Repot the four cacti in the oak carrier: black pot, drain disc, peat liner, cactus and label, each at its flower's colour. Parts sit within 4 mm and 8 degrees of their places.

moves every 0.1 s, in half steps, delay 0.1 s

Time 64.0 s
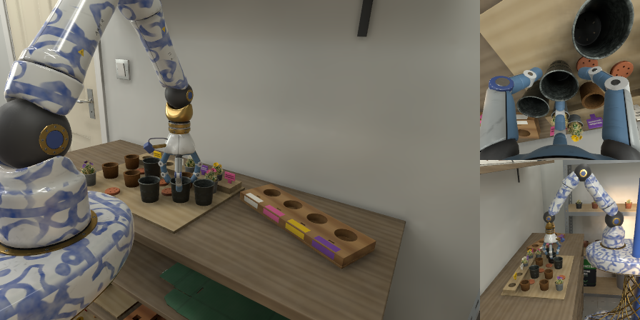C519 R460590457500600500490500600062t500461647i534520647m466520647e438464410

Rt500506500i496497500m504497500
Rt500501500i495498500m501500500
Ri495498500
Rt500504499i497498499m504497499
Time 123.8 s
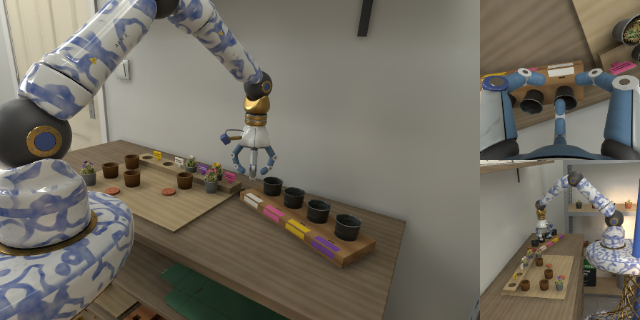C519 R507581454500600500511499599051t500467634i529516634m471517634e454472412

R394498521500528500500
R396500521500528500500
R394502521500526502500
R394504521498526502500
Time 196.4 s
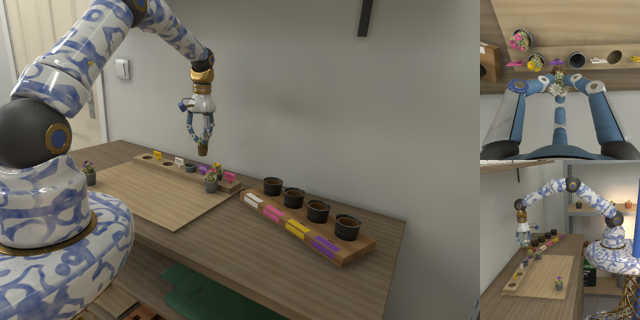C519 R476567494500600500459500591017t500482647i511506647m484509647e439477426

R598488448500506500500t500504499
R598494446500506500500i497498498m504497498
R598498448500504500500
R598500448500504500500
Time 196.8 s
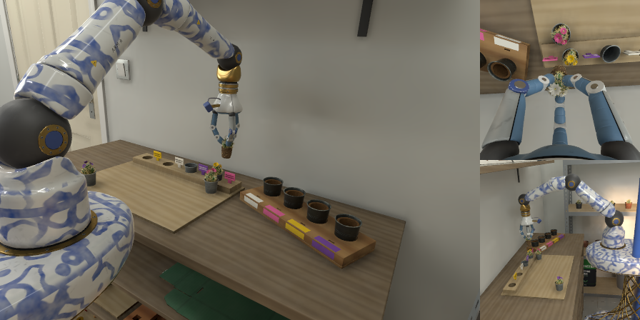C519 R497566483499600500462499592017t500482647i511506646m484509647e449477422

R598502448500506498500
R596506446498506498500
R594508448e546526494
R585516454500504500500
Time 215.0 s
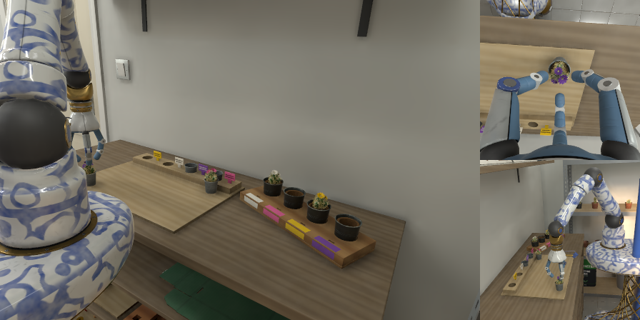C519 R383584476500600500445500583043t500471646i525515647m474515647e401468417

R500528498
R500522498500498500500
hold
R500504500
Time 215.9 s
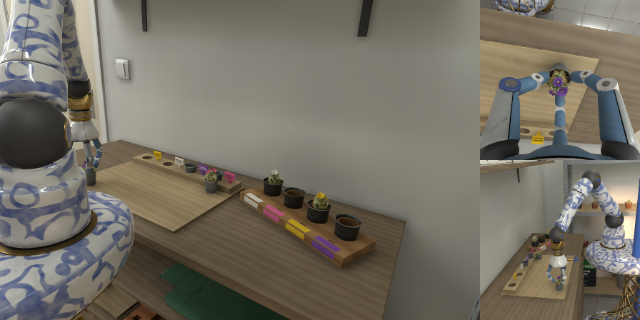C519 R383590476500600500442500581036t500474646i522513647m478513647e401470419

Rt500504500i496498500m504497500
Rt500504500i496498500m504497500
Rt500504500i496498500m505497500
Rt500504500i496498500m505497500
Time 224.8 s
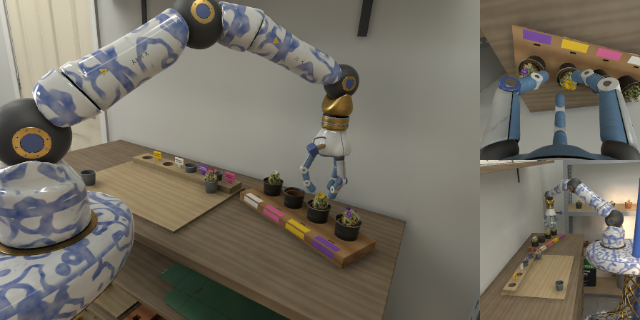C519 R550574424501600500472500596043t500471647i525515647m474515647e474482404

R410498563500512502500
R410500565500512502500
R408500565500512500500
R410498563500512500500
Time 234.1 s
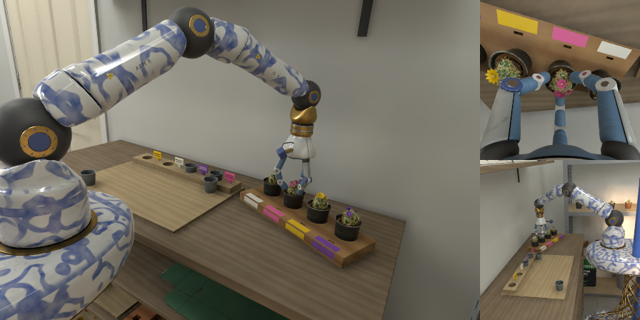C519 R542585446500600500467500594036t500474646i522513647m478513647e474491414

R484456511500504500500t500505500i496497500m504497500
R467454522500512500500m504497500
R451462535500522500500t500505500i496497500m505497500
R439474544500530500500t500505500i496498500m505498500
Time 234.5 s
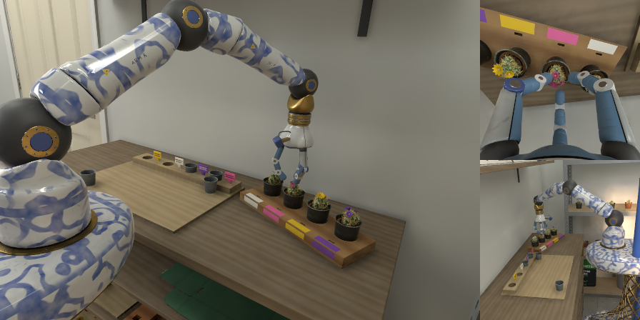C519 R538576450500600500472500596028t500478646i519511647m481511647e468485416

R436484548500536500500t500501499i498499499m503499499
R441490545500536500500t500504498i494497497m506497497
R446496540500536500500t500501500i499499500m501499500
R446498538500536500500t500504499i496498498m505497498
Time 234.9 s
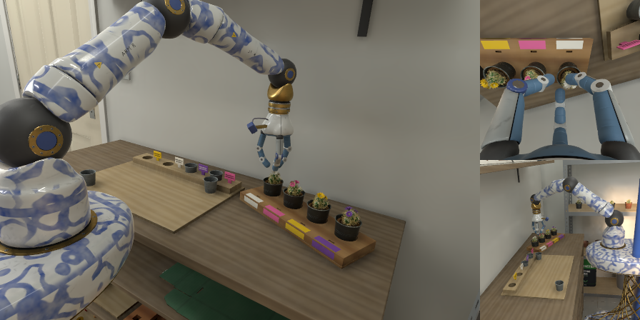C519 R525573459500600500497500600018t500482645i515508645m486508645e458481420

R448498538500536500500i497498499
R448500538500536500500
R446504538500536500500t500498501i502501501m498501501
R444506541500536500500t500501500i499500500m501499500e460504524
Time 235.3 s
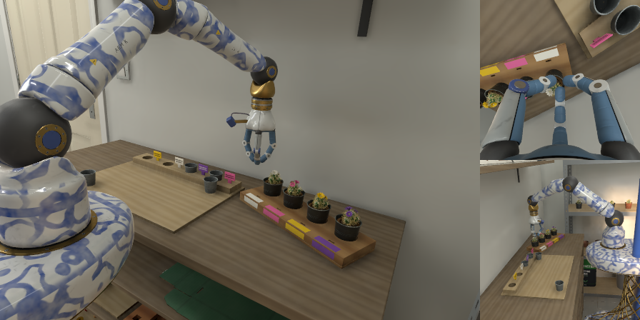C519 R514573467501600500524500597011t500485645i512507644m490506644e451480424

R441512545500536502500e458508526
R438520548500536500500i498499499
R442532541500528500500t500498501i503501502m496503502
R451542535502520500500m495503502
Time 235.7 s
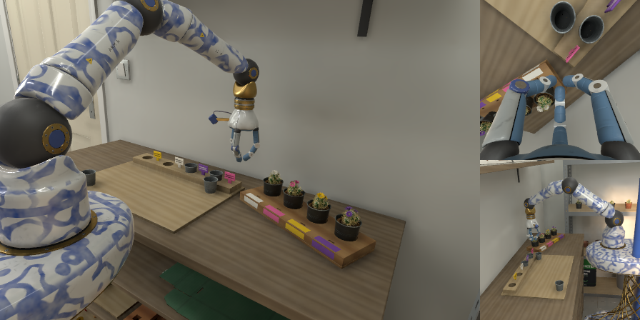C519 R501577477500600500548500588010t500486645i511507644m490506644e442482429

R471540521500512500500
R487530508t500499501i501501501
R496516503
R500508500
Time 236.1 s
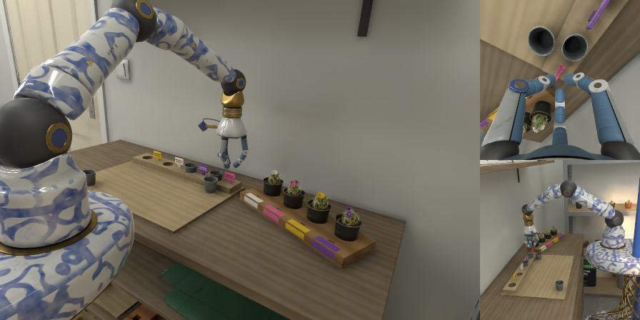C519 R495584481500600499555500584018t500483646i515508646m486508646e441485432

hold
hold
hold
R502510500
R502520500502502500500
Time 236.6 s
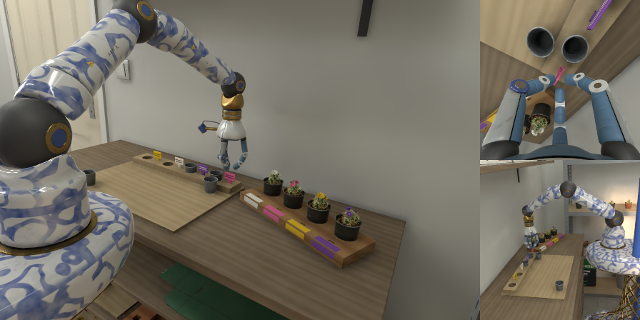C519 R495585481500600500554500584018t500483647i515508647m485509646e441486432

R502526502
R502524500
R502520500
R500516500
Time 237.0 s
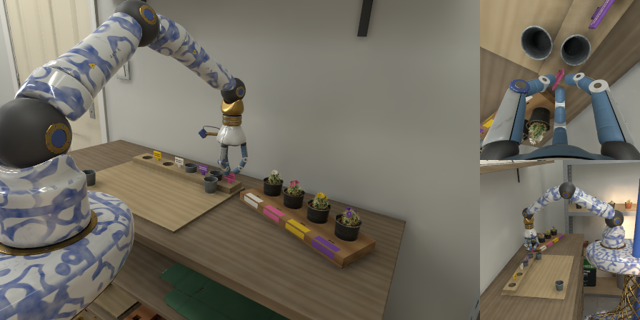C519 R496590481500600500555500583018t500483647i515508647m485509646e442488434

R500510500
hold
hold
Rt500503500i497499500m502499500
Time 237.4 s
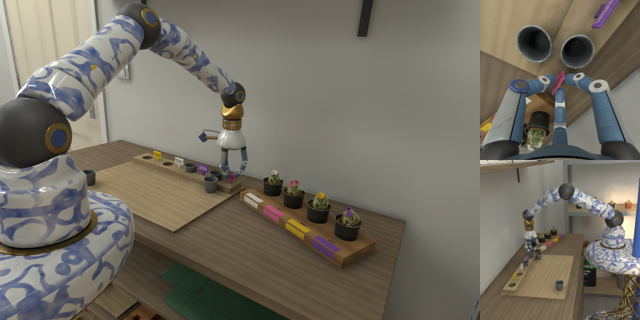C519 R496592481500600500555499583018t500483647i515508647m485509646e442488434

Rt500505500i496497500m504498500
Rt500505500i496497500
Rt500505500i495497500m504498500
Rt500505500i495497500m504498500
Rt500505500i495497500m504497500
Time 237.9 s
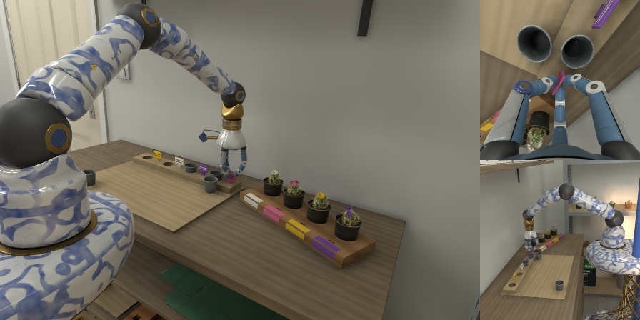C519 R496592481500600500555499583008t500489647i510506647m489507647e442488434

Rt500500499i499500499m504497500
Rt500499499m505496500
Rm505496499
Rt500506498i495496498m503497498
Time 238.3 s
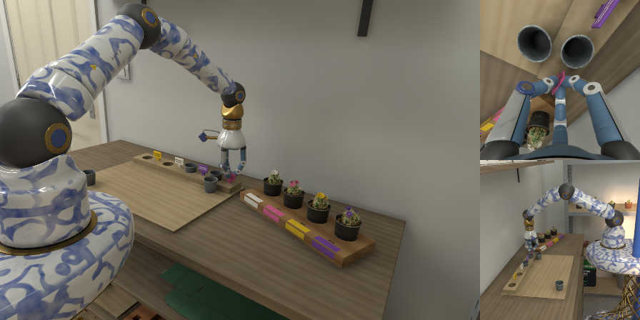C519 R496592481500600500555499583005t500488647i509506647m493505648e442488434

Rt500512495i488492494m508495494
Rt500516492i483489489m513492489
Rt500515492m515490489
hold
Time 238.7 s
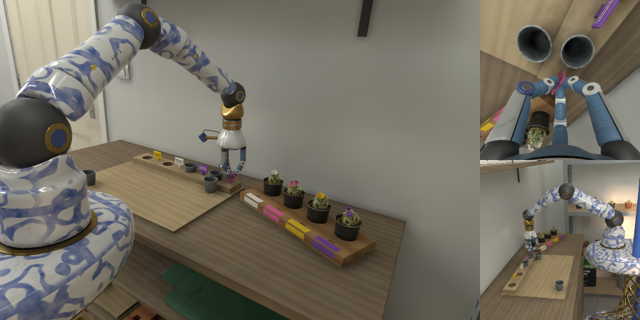C519 R496592481500600500555499583000t500491647i506505646m494504646e442488434

Ri486489490m514490490
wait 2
R500486500
R500472500
R503462495
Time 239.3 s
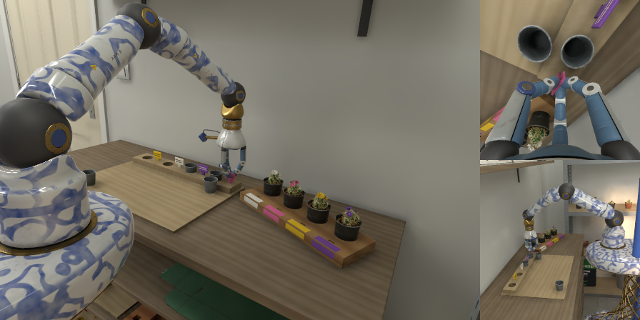C519 R496590481500600500555499583000t500491646i506505646m494504646e442487433

R512464486498502500500
R529470468498506500500
R544480451500510502500
R558488437500516502500i487488490m513490490e525490481
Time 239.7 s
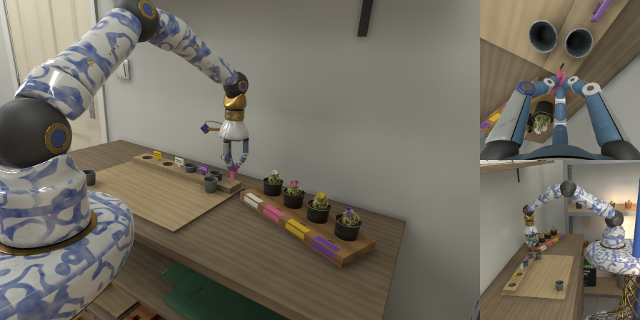C519 R500583477500600500558500582000t500491646i506505646m494504646e444483430

R566492427500522500500
R569496422500524500500
R571498420500526500500
R571500422500526500500
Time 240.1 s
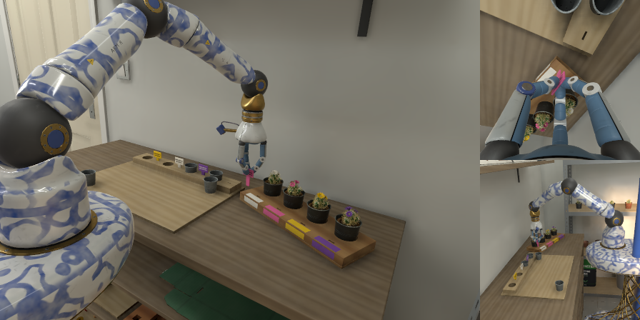C519 R514582461500600501569500572000t500491647i506504646m494504646e451482425

R570500424498524498500
R563502432498518498500
R551502444500514500500
R536504461500510500500t500514493i487487490m512489491
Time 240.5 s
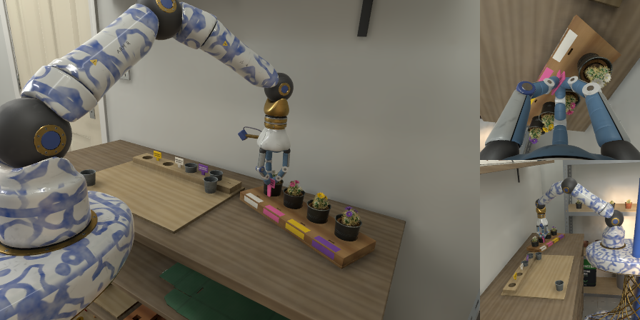C519 R528582446500600500580500560000t500491647i506504646m494504646e460483421

R522506476
R510506488
hold
R502500500
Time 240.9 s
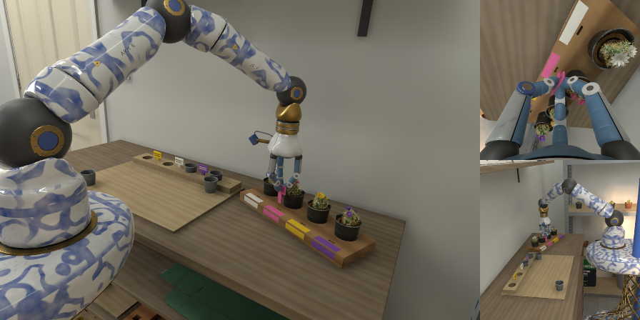C519 R532583441500600500582500557000t500490647i506504646m494504646e462484420

R500500500e497504505
Re497504505
hold
hold
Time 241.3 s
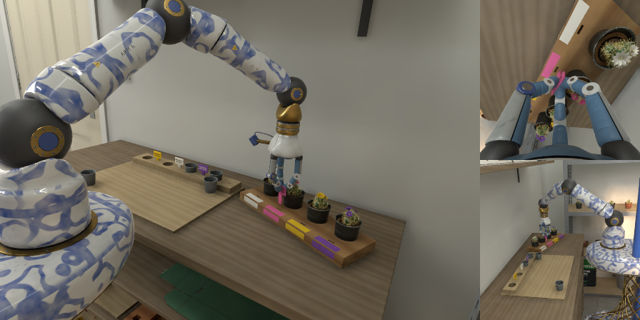C519 R532583441500600500582500558000t500490647i506504646m494504646e462485420

R499504496497498505500
R497510494494494509500
R499514494i488487490m511489491
R502514498499498504500
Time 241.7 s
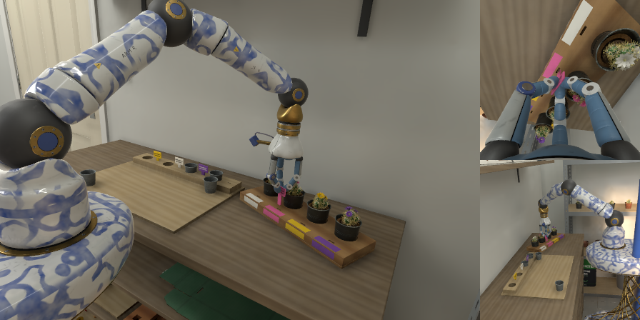C519 R532585441496600497580505560000t500490647i506504646m494504646e464487421

R502510498
R504508497
R502506498
R502508500
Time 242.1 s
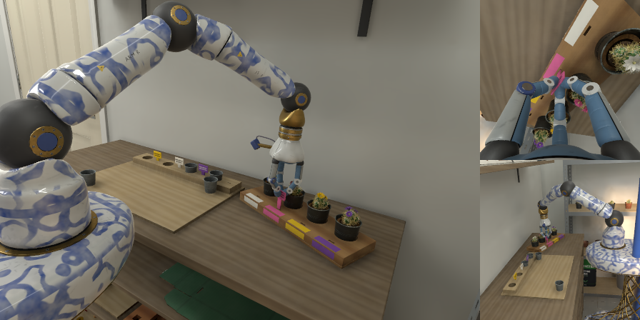C519 R532587440495600497580506560000t500490647i506504646m494503646e465488421

hold
hold
hold
R498500500
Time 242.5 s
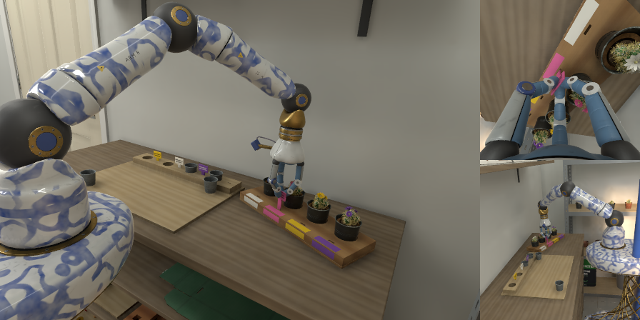C519 R532587440495600497580506560000t500490647i506504646m494503646e465489421

R496496501t499515492i489486490m510490492
R496496501
hold
R500500500
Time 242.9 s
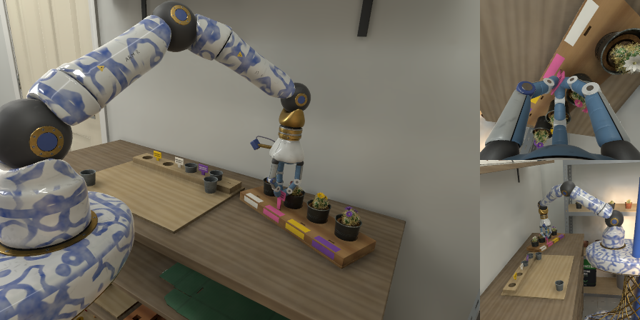C519 R532587440495600497580506560000t500490647i506503646m494503646e465488421

R500502500
R500504500
R500504500
R500504500
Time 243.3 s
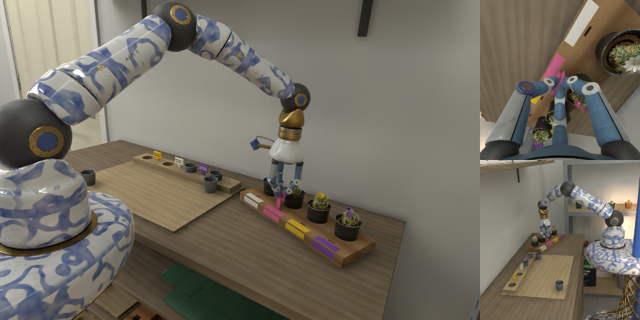C519 R532587440495600497580506560000t500490647i506503646m494503646e465488421

hold
hold
R500498500
R502494500
hold
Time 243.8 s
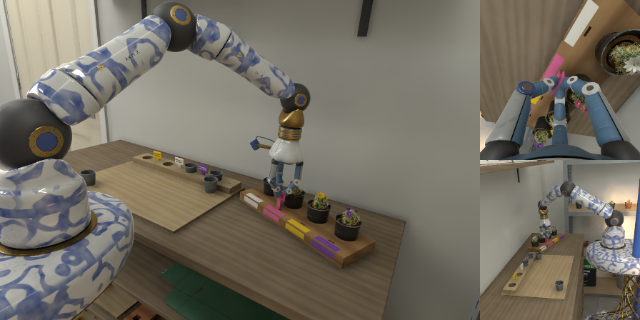C519 R532587440495600497580506560000t500490647i506503646m494503646e465488421

hold
R500502500t499515492i490486491m509490493
R500504500
R500504500
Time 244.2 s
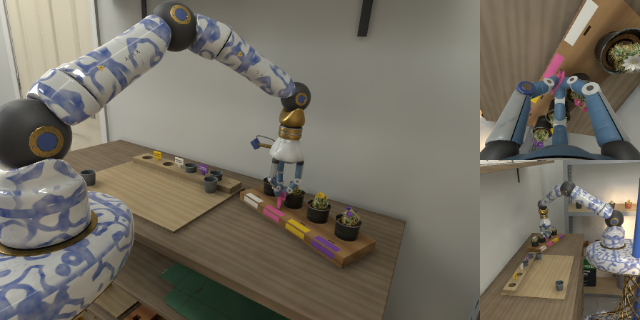C519 R532587440495600497580506560000t500490647i506503646m494503646e465488421

R500504500
R500504500
hold
hold
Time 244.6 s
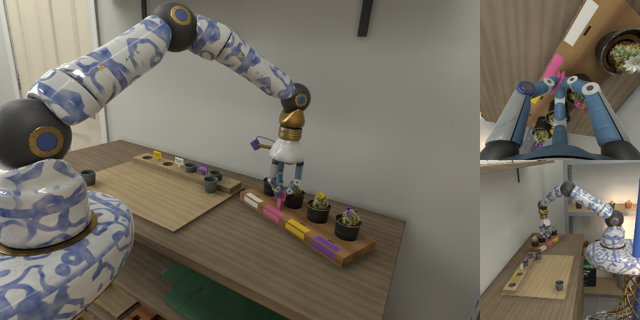C519 R532587440495600497580506560000t500490647i506503646m494503646e465488421

R500498498
R500494498
hold
hold
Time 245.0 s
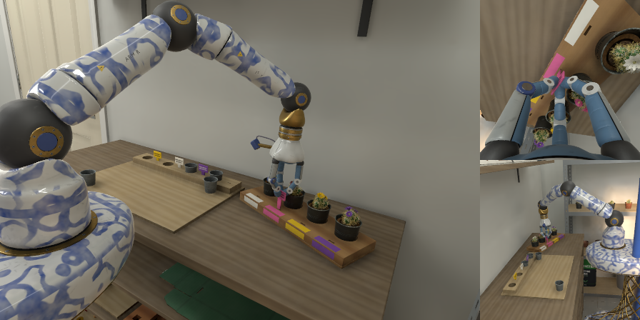C519 R532586440495600497580506560000t500490647i506503646m494503646e465488421

R500502500t499516491m508490493
hold
R500504500
R500506500
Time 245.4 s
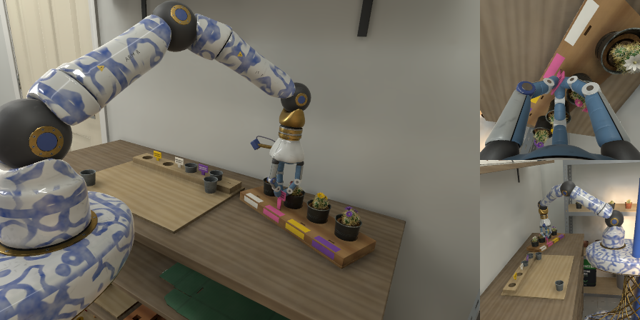C519 R532587440495600497580506560000t500490647i506503646m494503646e465488421

hold
hold
R500498500
R500494500
hold
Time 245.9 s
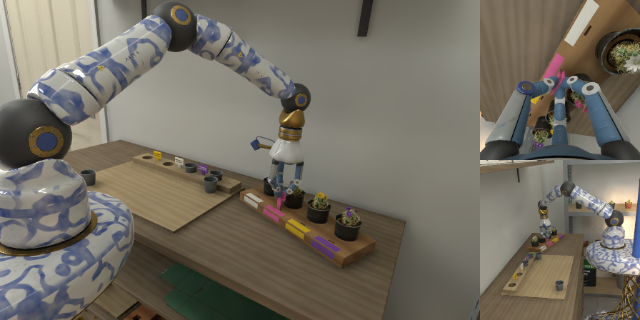C519 R532587440495600497580506560000t500490647i506504646m494503646e465488421

hold
R500502500
hold
R500504500
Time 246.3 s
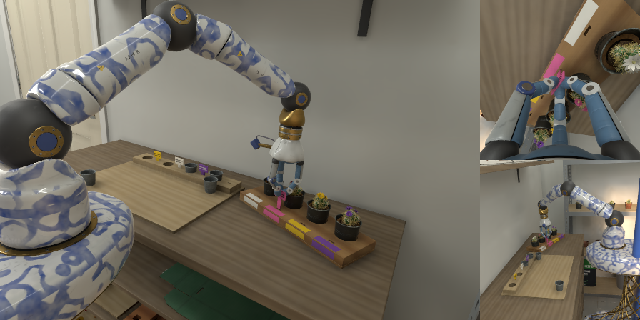C519 R532587440495600497580506560000t500490647i506504646m494503646e465488421

R500506500
hold
hold
R500500500
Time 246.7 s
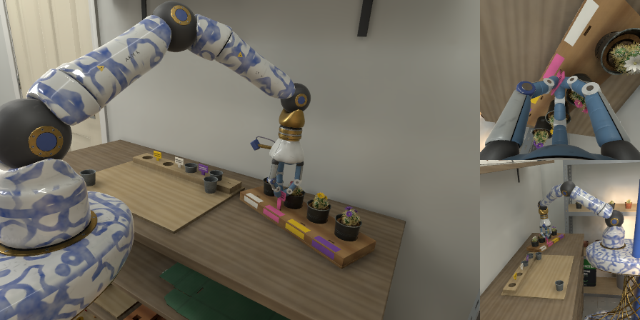C519 R532587440495600497580506560000t500490647i506503646m494503646e465488421

R500496500
R502496500
hold
R500500500
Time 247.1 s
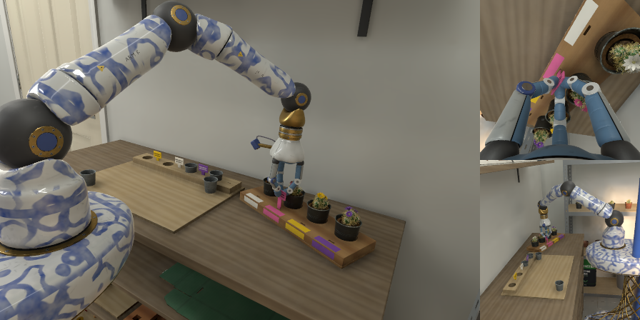C519 R532587440495600497580506560000t500490647i506504646m494503646e465488421

R500504502
R500506500
R500506500t499516491
Rt499516491
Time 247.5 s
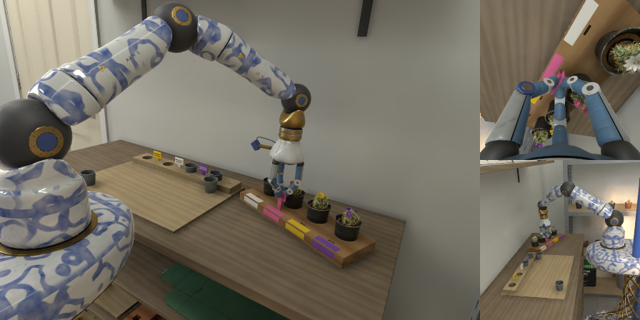C519 R532588440495600497580506560000t500490647i506504646m494503646e465489421

Rt499516491
Rt499516491
Rt499516491
Rt499516491i491486491
R500506500t499516491
R500512500t499516491
R500516500t499516491
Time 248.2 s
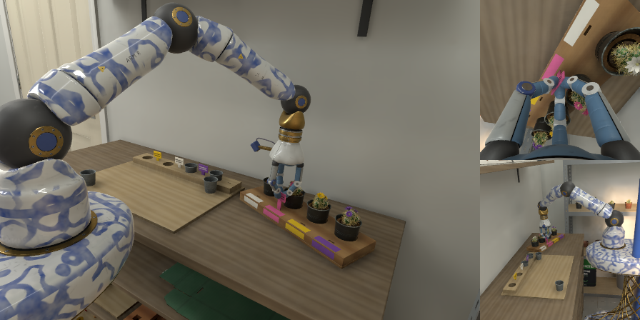C519 R532589440495600497580506560000t500490647i506503646m494503646e466489421

R500516500t499516491
R500514500t499516491
R500510500t499512493i493489493m507493495
Rt500504498i498496498m502497498
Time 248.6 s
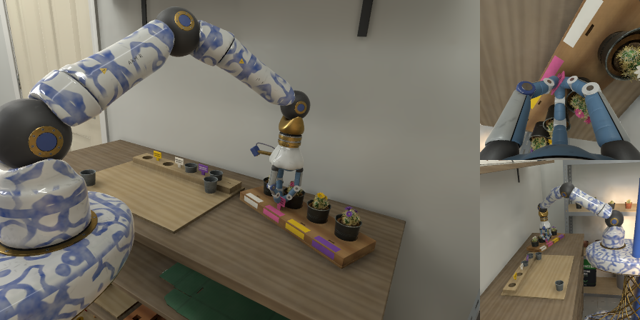C519 R532592440495600497580506560000t500490647i506503646m494503646e466491422

Rt500499500i501500500m499500500
Rt500499500i501501500m499501500
Rt500499500i502501500m498501500
Rt500498500i502501500m498501500
Rt500496499i505502500m495502500
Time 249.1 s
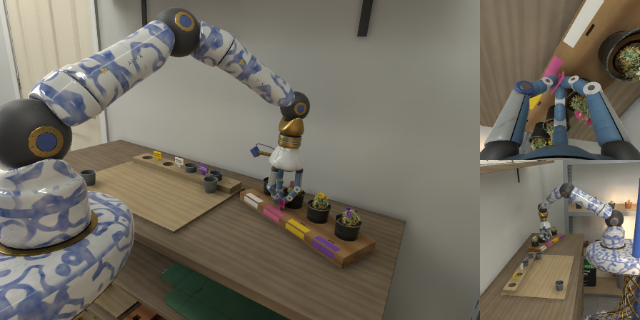C519 R532592440495600497580506560005t500487647i508505646m492505646e466491422

Ri505502500m495502500
Rt500499499
hold
Rt500501500
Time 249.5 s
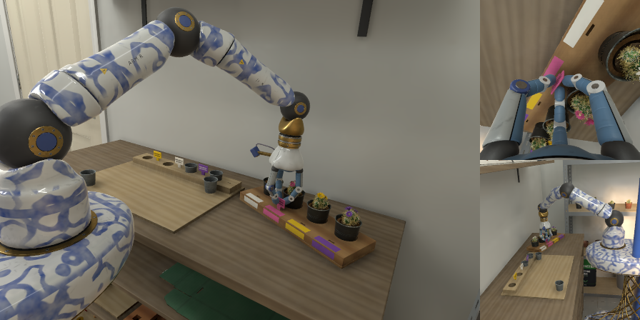C519 R532592440495600497580506560014t500484646i512507646m487507646e466491422

Rm500501500
hold
hold
hold
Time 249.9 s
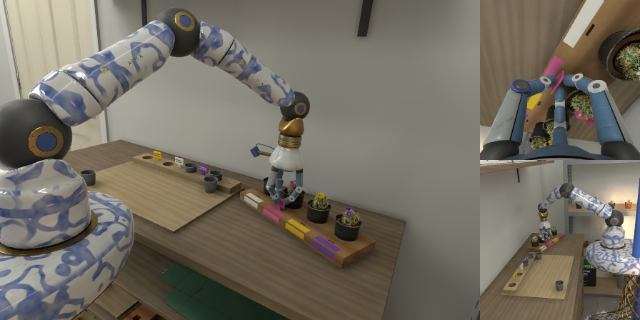C519 R532592440495600497580506560014t500485646i513507646m487508646e466491422

R500484498
R498468500t500498500i502501500m498501500
R484462513
R466466526500498500500e465478510
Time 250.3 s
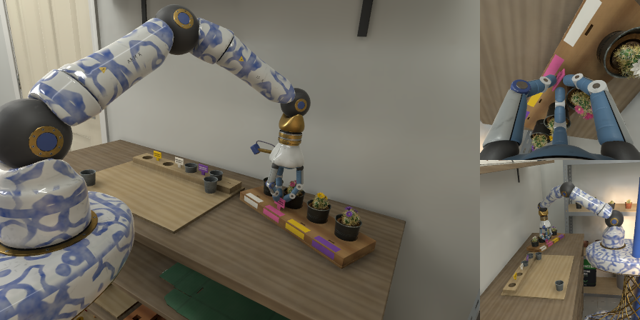C519 R532588441495600497580506560015t500484646i513508646m487508646e464488421

R445472544500496500500
R427480560500496500500
R418486566500494500500
R413492571500492500500
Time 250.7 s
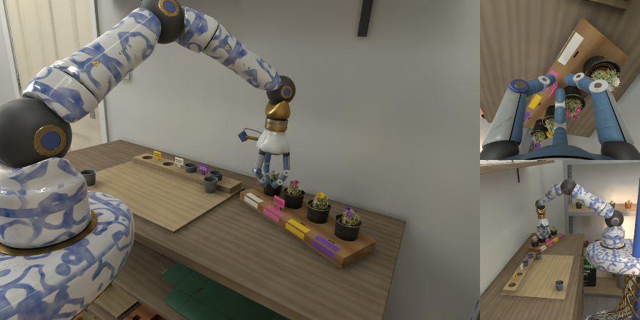C519 R519583451496600497579505562018t500483646i514508646m485509646e453483424

R411494571502492500500
R411496571502492500500
R411496571502490500500e442494519
R414498573502490500500
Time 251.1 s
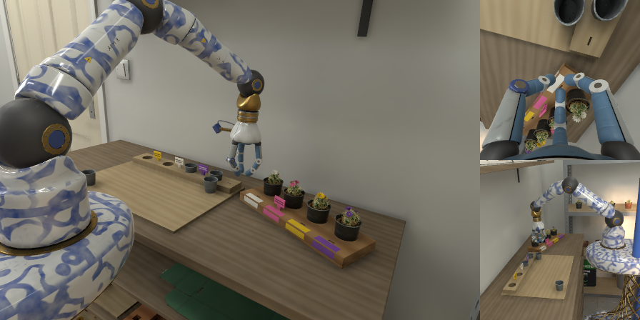C519 R500582466496600498575504567018t500483647i514508646m485509646e441480428

R412500573502490498500
R413500571502490498500
R411500571502490500500
R413500571502490500500
